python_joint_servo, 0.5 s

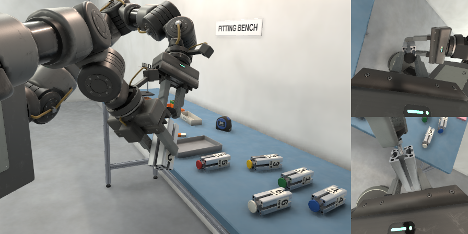R joints 112 -8 -80 94 -69 -6 -68, 467 202 194, 33 52 -79, 95 -17 28, 40. L joints -17 131 28 115 -24 49 -41, 457 261 265, 11 -63 -77, -60 -66 46, 29. Torso joints 584. Camera 692 -336 419, -34 91 -26, 94 35 2
right.servo_j([1.950, -0.143, -1.396, 1.635, -1.208, -0.108, -1.194])
right.gripper.move(0.040)
left.servo_j([-0.298, 2.278, 0.497, 2.004, -0.419, 0.850, -0.723])
left.gripper.move(0.029)
torso.move(0.584)

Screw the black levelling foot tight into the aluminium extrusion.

right.servo_j([1.952, -0.141, -1.394, 1.635, -1.209, -0.106, -1.192])
right.gripper.move(0.030)
left.servo_j([-0.256, 2.336, 0.388, 2.009, -0.301, 0.854, -1.874])
left.gripper.move(0.026)
